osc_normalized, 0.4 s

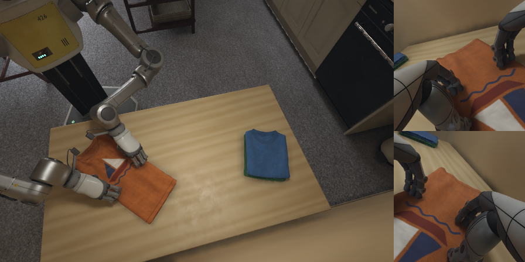R 730 -166 24, -3 19 -98, 95 32 3, 53, tips 13 16 134, 25 86 135, 7 86 135, -11 86 132. L 696 -40 24, 7 -17 -98, -98 -20 -3, 54, tips 13 -15 134, 25 -86 136, 6 -86 135, -11 -86 131. Base. Camera 1093 -34 871, -33 31 -89, 68 73 0

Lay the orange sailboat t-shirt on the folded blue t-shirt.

[-0.006, 0.000, -0.034, 0.000, 0.000, 0.000, -0.06, -0.001, -0.006, -0.006, 0.000, 0.000, 0.000, 0.000, 0.000, 0.000, 0.000, 0.000, 0.000, -0.001, 0.002, -0.037, 0.000, 0.000, 0.000, -0.05, 0.000, 0.000, 0.000, 0.000, 0.000, 0.000, 0.000, 0.000, 0.000, 0.000, 0.000, 0.000, 0.000, 0.000, 0.000]
